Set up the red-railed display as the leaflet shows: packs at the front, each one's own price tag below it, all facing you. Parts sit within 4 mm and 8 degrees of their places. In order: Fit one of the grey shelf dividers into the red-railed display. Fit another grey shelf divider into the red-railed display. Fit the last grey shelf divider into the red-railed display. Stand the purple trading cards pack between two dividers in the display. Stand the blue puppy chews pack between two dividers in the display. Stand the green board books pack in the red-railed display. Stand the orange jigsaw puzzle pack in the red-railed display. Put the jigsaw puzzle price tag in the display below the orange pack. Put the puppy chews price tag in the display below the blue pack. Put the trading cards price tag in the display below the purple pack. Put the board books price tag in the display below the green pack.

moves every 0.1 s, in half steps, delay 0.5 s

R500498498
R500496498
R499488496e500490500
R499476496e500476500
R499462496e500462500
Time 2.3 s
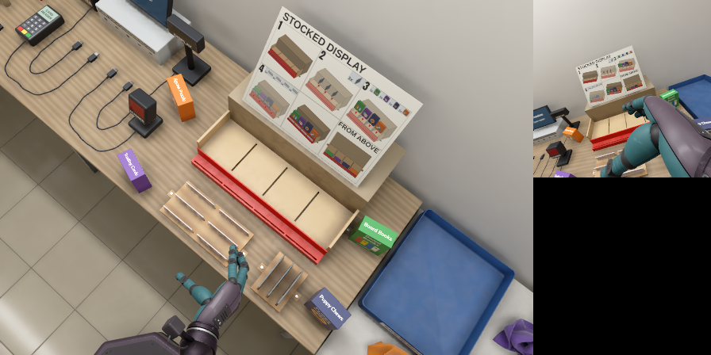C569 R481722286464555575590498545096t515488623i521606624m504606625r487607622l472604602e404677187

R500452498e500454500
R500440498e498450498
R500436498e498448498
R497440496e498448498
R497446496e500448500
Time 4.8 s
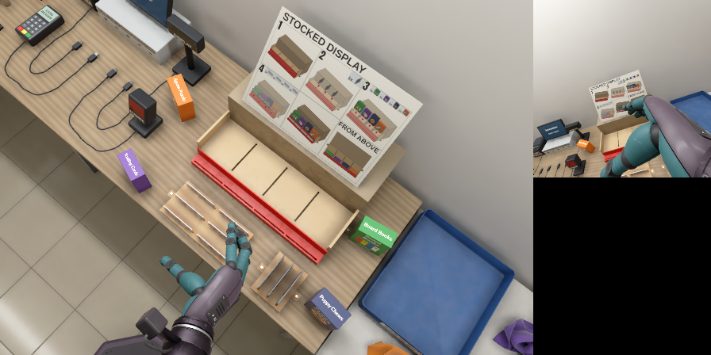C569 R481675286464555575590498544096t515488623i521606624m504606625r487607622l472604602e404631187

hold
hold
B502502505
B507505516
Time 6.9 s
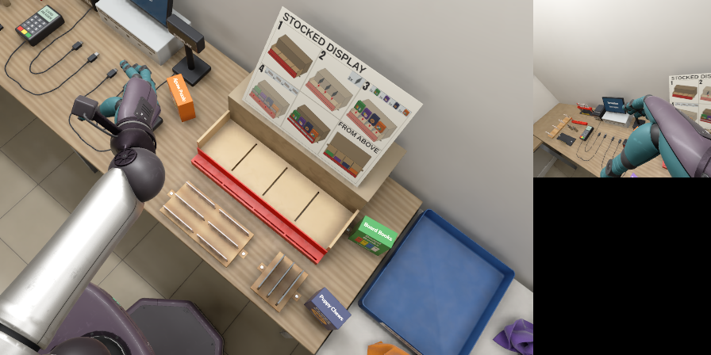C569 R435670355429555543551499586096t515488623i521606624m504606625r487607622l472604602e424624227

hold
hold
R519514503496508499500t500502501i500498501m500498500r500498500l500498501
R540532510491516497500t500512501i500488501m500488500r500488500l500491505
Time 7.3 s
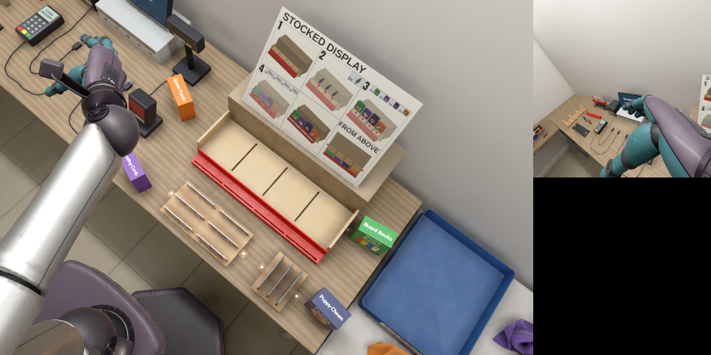C569 R420670366424555533539499592096t515488623i521606624m504606625r487607622l472604602e425624238

R567554516487526496500t500511501m500488500l500492504
R585568515483534495500t500513500i500488500m500488500r500489500l501493503
R599578511481538493500t500511500i500489500m500488500r500488500l501489503
R604580504480540491500t500513500i500488500m500488500r500488500l500487502
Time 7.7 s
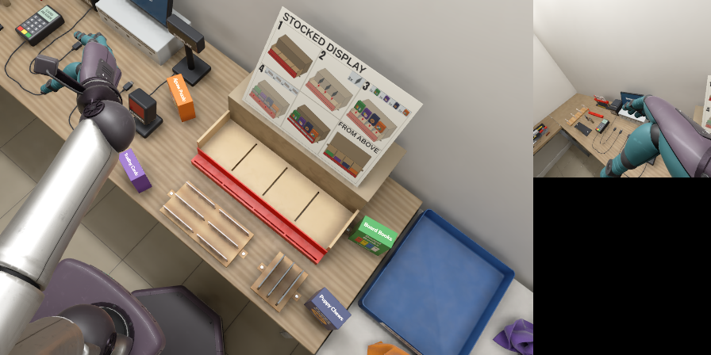C569 R418669366423555532538498592096t515488623i521606624m504606625r487607622l472604602e425624240

R607582496480538491500t500514500i500489500m500488500r500488500l499489500
R606580490482538491500t500512500i500489500m500488500r500488500
R606580481483538493500t500510500i500488500m500488500r500488500l500492499
R605578473483538493500t500509500i500488500m500488500r500488500l500488500
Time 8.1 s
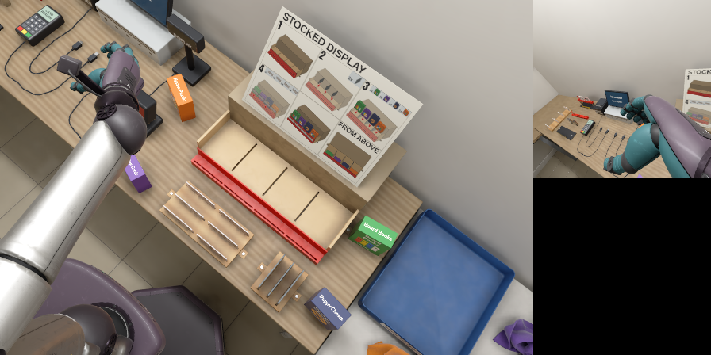C569 R430679369430560539552505585074t515502624i521591625m504592625r488593622l473592608e426623243

R606578465483538493500t500509500i500487500m500488500r500488500l500488500
R603578458484536490500t500510500i500494500m500495500r500494500l500495500
R602576452484536490500t500503500i500495500m500495500r500495500l500496500
R599576446484534490500t500504500
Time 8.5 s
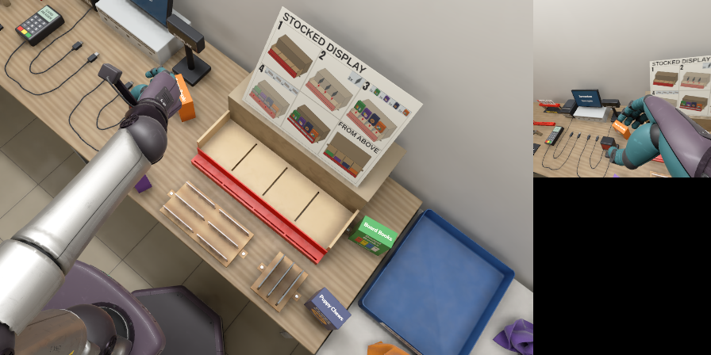C569 R448693369443568546570511570043t515518624i521576626m504576625r488577622l472578609e427623249

R598572440487534492500t500503499i500496499m500498499
R595572437487532492500t501512497i500493498m500497499
R594570431487532492500t500502500i500501500m500499500
R594572427489532492500
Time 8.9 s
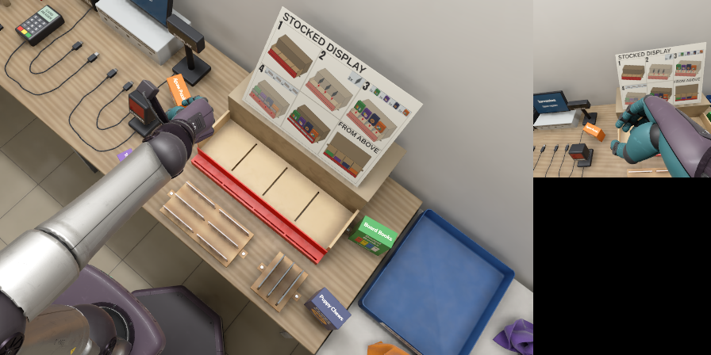C569 R466707364457575550584513552020t515529625i521563626m504564626r488565622l472567609e429623253

R592570425489532492500i500504501
R589570421491532491500
R589568419491532491500t500499500
R588570417491532491500
